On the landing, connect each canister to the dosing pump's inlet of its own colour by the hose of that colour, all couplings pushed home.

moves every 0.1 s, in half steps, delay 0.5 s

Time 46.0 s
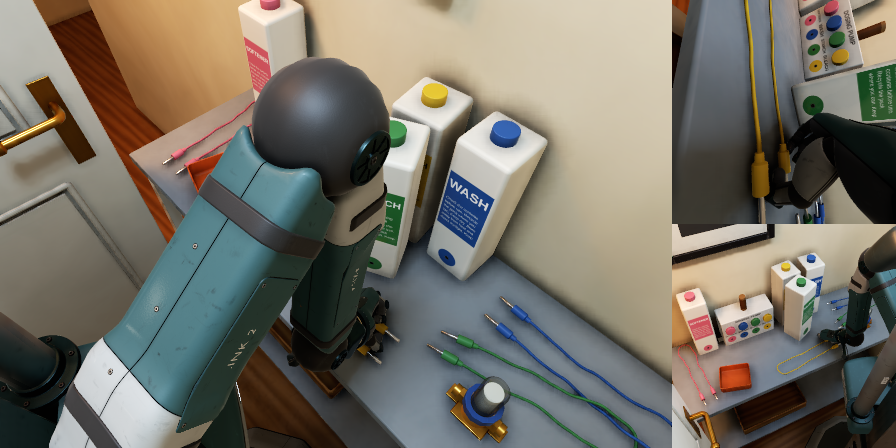C553 R517688330550587494513500599013t517526606i517565608m506543574e494553309

Rt500501499i501498499m500500499
Rt500503497i501496497m500500497
Rt500505497
Rt500504498i500495498m500500497
Rt500501500i500497500m500500497
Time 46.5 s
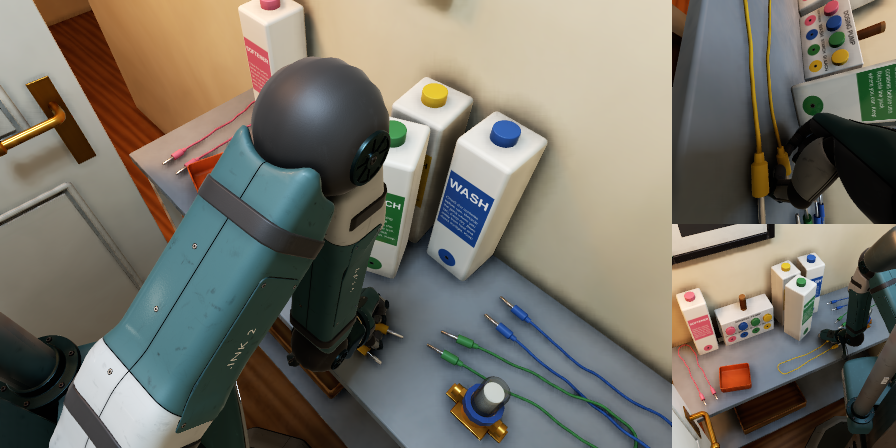C553 R517688330550587494513500599006t518530607i518560608m506543574e494553309

Ri500498500m500500497
Rm500500497
Rm500500497
R500500500501498497500
R500500500499488484500m500501500
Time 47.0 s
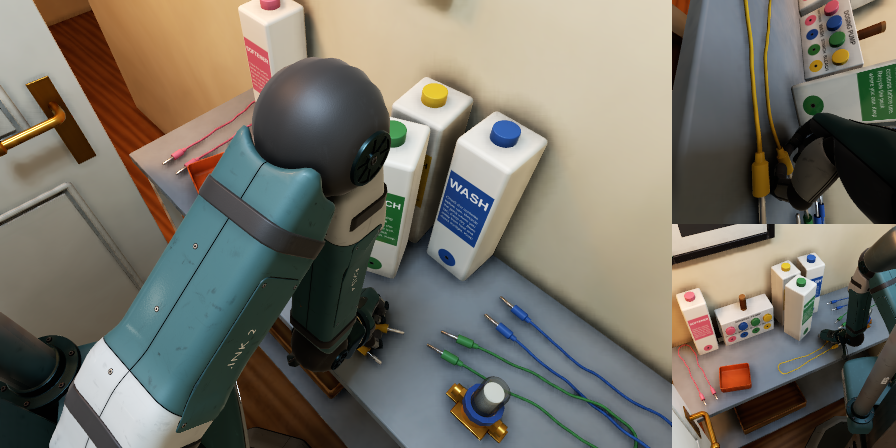C553 R517688330550587494513500599004t518532606i518559607m506544571e494553309

R500500500498476471500m500500501
R499500498499472462500
R497500499502474458500
R497502499503478460500
R499502498503482465500
